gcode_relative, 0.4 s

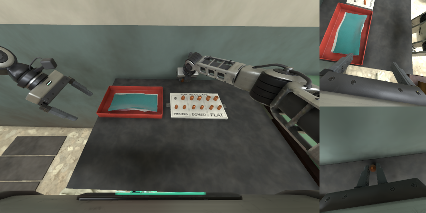R 672 -148 26, 51 3 -86, 7 -100 0, 19. L 369 295 145, -3 -57 -82, -100 6 0, 109. Base. Head 0 52. Camera 115 0 459, 61 0 -79, 0 -100 0

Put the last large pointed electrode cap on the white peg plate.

T1 G91 G1 X-3.7 Y2.3 Z39.7 A0.0 B0.0 C0.0 S0.0
